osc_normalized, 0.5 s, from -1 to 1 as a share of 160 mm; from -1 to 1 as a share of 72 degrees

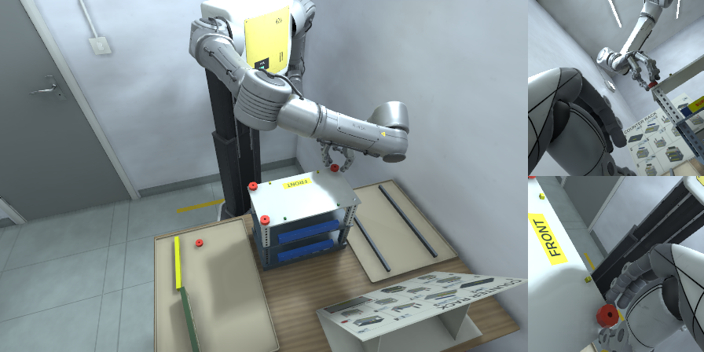R 535 -127 279, 0 2 -100, -100 -5 0, 33, tips 15 26 134, 26 75 135, 7 76 135, -11 44 71. L 370 81 163, 75 -52 -42, -34 24 -91, 19, tips 12 -8 134, 22 -42 120, 5 -43 116, -11 -41 115. Base. Camera 825 -733 871, -50 50 -71, 72 70 -2

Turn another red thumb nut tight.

[-0.010, 0.003, -0.006, -0.003, -0.001, 0.776, 0.37, 0.000, 0.000, 0.000, 0.000, 0.000, 0.000, 0.000, 0.000, 0.000, 0.000, 0.000, 0.000, -0.001, 0.004, 0.000, 0.000, 0.000, 0.000, 0.64, 0.000, 0.000, 0.000, 0.000, 0.000, 0.000, 0.000, 0.000, 0.000, 0.000, 0.000, 0.000, 0.000, 0.000, 0.000]
